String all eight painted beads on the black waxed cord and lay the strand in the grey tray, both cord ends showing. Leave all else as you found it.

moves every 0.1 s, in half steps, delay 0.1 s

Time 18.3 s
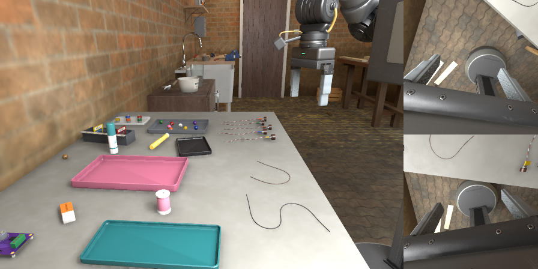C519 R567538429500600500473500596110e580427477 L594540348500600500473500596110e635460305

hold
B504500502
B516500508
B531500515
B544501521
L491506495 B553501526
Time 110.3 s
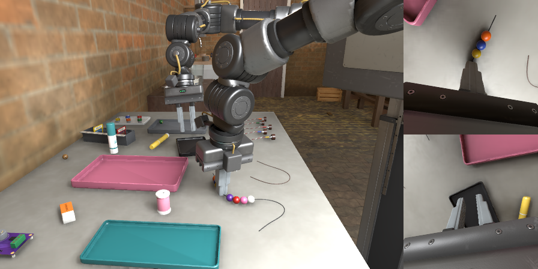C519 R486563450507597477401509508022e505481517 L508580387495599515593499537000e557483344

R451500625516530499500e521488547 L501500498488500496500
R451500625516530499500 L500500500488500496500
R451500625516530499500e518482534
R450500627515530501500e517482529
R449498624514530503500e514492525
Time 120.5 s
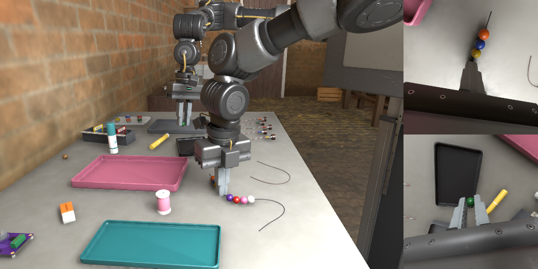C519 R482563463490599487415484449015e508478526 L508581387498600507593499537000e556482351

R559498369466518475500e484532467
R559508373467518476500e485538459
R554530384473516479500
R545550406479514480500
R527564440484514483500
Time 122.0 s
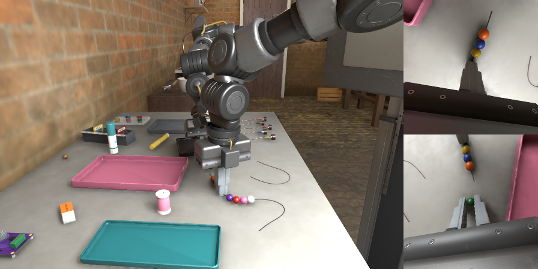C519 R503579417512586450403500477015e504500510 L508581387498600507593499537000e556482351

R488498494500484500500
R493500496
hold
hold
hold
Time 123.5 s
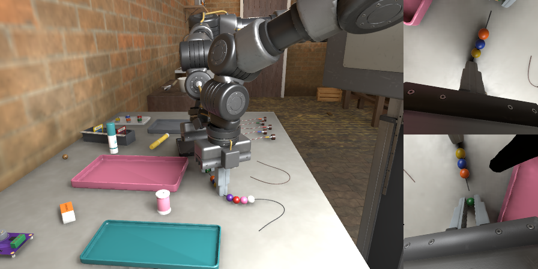C519 R501580413507596474404500472015e501492488 L508581387498600507593499537000e556482351

R501500498504500502500
R500500500
hold
R501500498
R502500492
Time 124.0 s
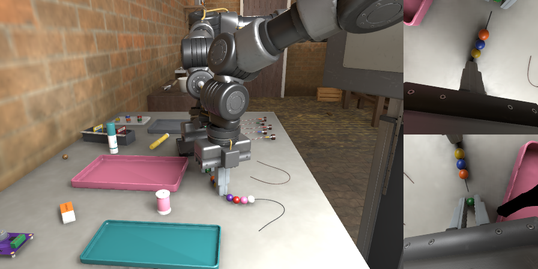C519 R501579413506597478404499472015e501491485 L508581387498600507593499537000e556482351

R505500487
R505500487
R505500487
R507500483495500497500 L500498500510500503500
R509500478488500496500 L500498500519500507500e512498452
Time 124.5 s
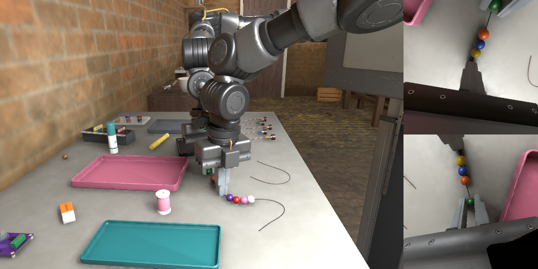C519 R501579410506597478404500472015e501491482 L508581387498600507593499537000e556482351

R508500475486500497500 L500498500523500508500
R508498477486500497500 L500498500521500507500
R505500487 L502498501513500505500
hold
L499500502502500501500
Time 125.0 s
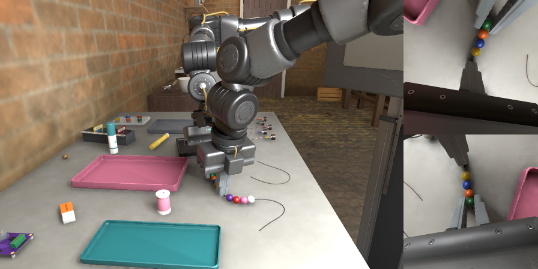C519 R503579404509595469404500472015e501494484 L508580387492597523593499537000e559483339

hold
L500500500
R500500500
L500500504
R500500500500500500510 L497500510
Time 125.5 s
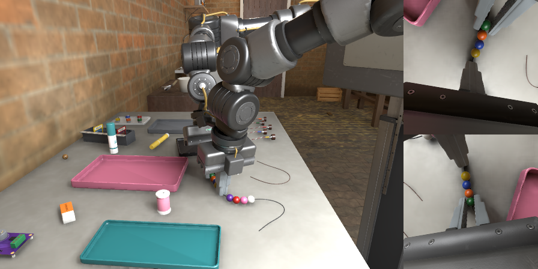C519 R503579404509594468404500472015e501494484 L508580387492597524593499537000e559483338

R500500500500500500507 L497500510
hold
hold
hold
hold
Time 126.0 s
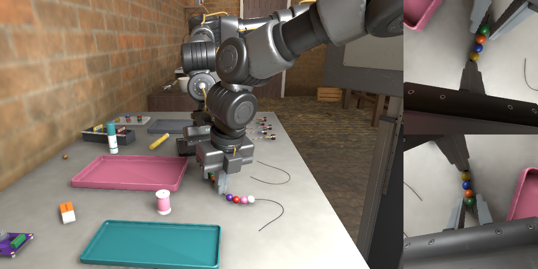C519 R503579404509594468404500472022e501494484 L508580389492597524593499537000e559484340

R498500512506500501500
R495500522512498502500
R494502524516498504500
R495506522515498506500
R495504513510500503500
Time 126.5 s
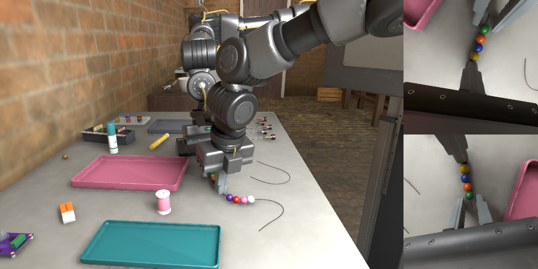C519 R502579407508596474404500471022e501492482 L508580389492597524593499537000e559484340

R498500504504500502500
hold
R500500500500500500478
hold
hold
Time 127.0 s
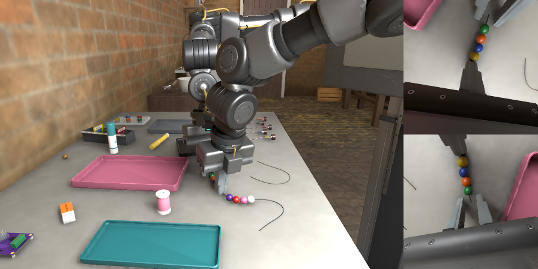C519 R502580410506598480404500471022e501491481 L508580389492597524593499537000e559484340

hold
hold
hold
L500500500500500500522
hold
hold
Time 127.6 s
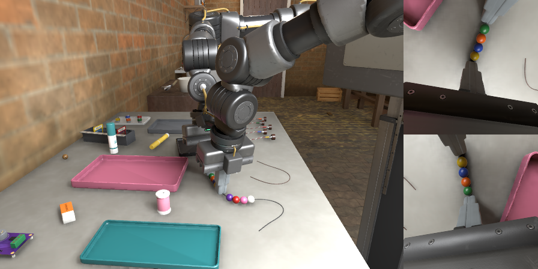C519 R502580410506598480404500471000e501491481 L508580389492597524593499537000e559484340

hold
hold
hold
R502498501 L501494498
R502490501 L503474495498502499500
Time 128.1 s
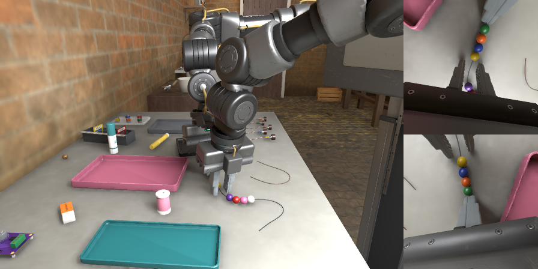C519 R502580410506598480404500471000e501491481 L508580389492597524593499537022e559484340

R500478500 L505452487496504500500
R501468498 L509438469492506498500
R503462495 L513432448488506496540
R505460487 L516442430487504495540
R506462480 L521460416486504497540
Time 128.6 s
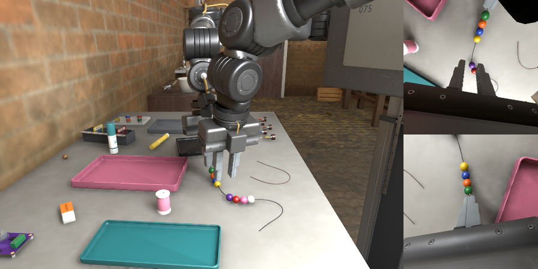C519 R502573409506598479404500471000e501488481 L510566380494598517594500533022e561473337

R508468477 L524468411484506496540e524456472
R507474479 L525468409485506494540e523454478
R504486488 L521468416487504495540
L518472426487504495534
L514480442490506497500
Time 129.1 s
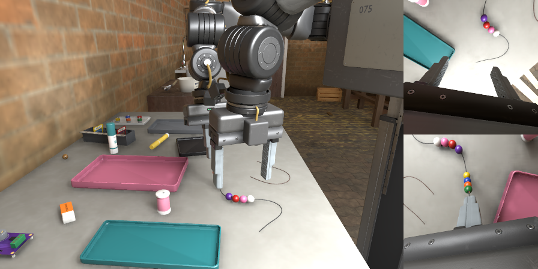C519 R503566404506598480404500471000e502483477 L516557357498600505596500529087e567461329

R500500500 L510486460493506496500
L506492480
hold
hold
hold
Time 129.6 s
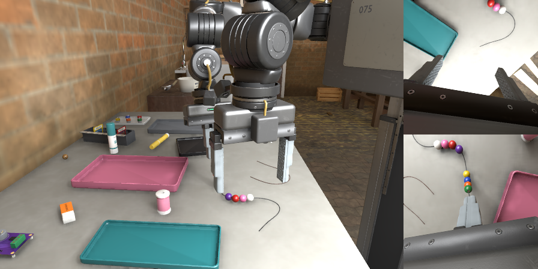C519 R503566404506598480404500471000e502483477 L518554350500600500596499526100e570458327

hold
hold
hold
hold
hold
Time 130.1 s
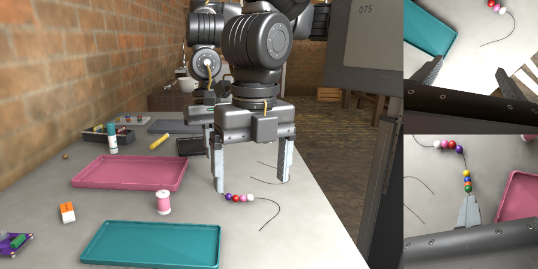C519 R503566404506598480404500471000e502483477 L518555350500600500596499526100e570458327

hold
hold
hold
hold
hold
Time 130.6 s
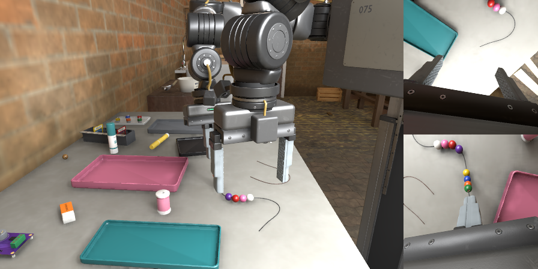C519 R503566404506598480404500471000e502483477 L518555350500600500596499526100e570458327

hold
hold
hold
hold
hold
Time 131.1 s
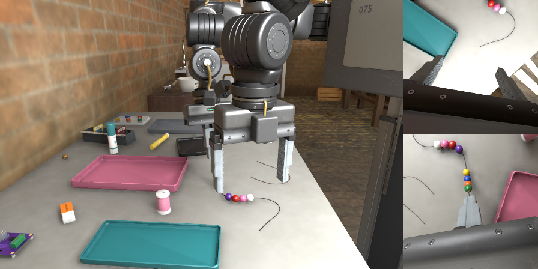C519 R503566404506598480404500471000e502483477 L518555350500600500596499526100e570458327

hold
hold
hold
hold
hold
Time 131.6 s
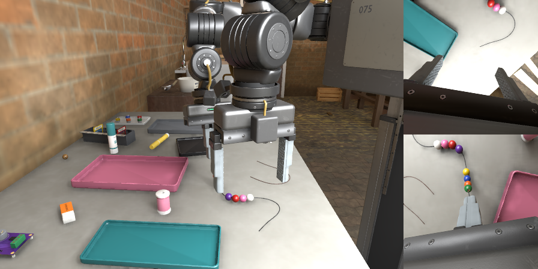C519 R503566404506598480404500471000e502483477 L518555350500600500596499526100e570458327

hold
hold
hold
hold
hold
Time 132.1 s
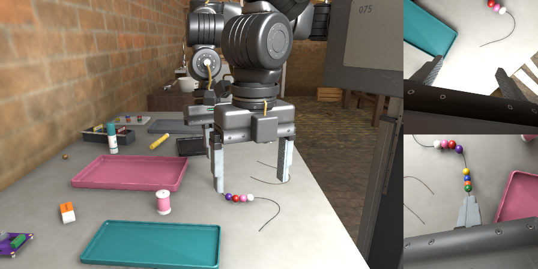C519 R503566404506598480404500471000e502483477 L518555350500600500596499526100e570458327

hold
hold
hold
hold
hold
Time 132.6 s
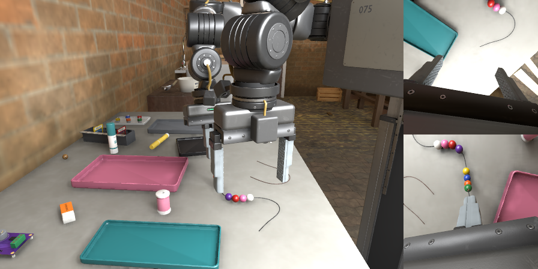C519 R503566404506598480404500471000e502483477 L518555350500600500596499526100e570458327

hold
hold
hold
hold
hold
